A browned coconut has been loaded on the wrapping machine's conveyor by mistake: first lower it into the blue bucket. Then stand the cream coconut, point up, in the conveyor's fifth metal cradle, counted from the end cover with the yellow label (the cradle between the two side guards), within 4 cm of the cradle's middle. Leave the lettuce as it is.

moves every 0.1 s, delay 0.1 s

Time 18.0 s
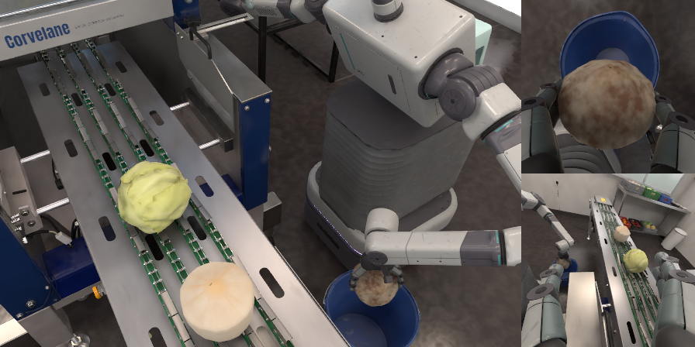C547 R479609487522539411412468465126t500425646i512574647m488574647e483659599 L585773395512599488401510489111t500564646i512436647m488437647e655672372

L502542499
L503547499
L503548498
R501499501 L503549499
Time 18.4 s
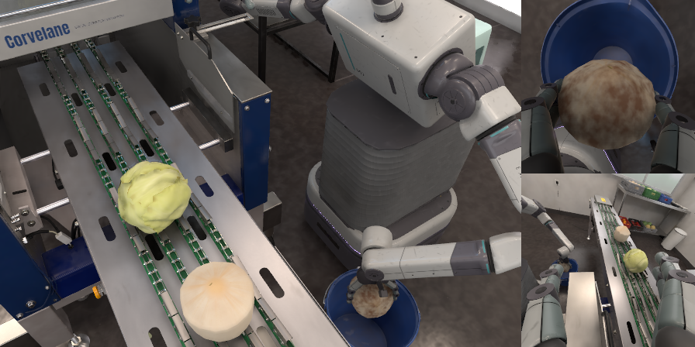C547 R479609487522539411412468465126t500425646i512574647m488574647e483659599 L585792394512599488401510489111t500564646i512436647m488437647e653683378

L502549499
L502548499
L502548499501501501500
L502548498
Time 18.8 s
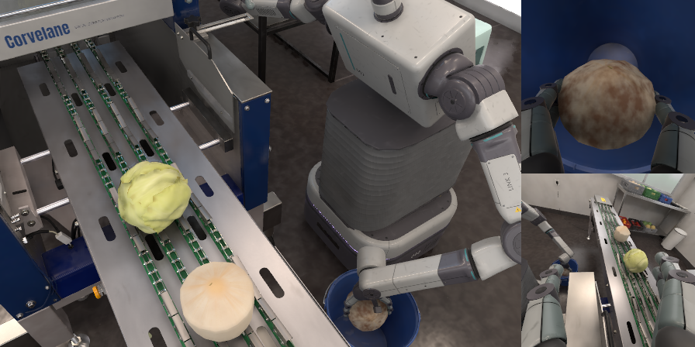C547 R479609487521540411412468465126t500425646i512574647m488574647e483659599 L586815394512599488401511489111t500564646i512436647m488437647e648696385

L502546498
L502544498
L502539499
L502533500
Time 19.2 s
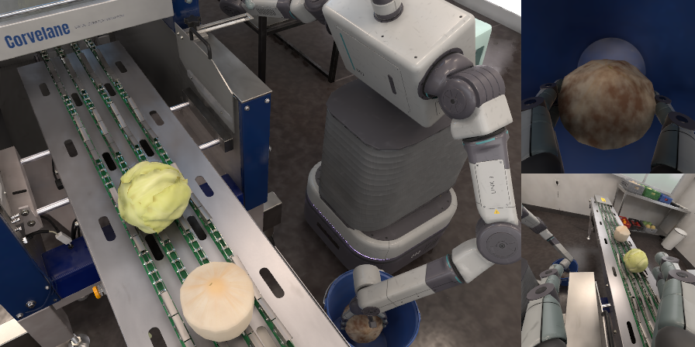C547 R479609487521540411412468465126t500425646i512574647m488574647e483659599 L587836393511599489401510490111t500564646i512436647m488437647e640706394

L501526499
L501519499
L500512500
L500504500
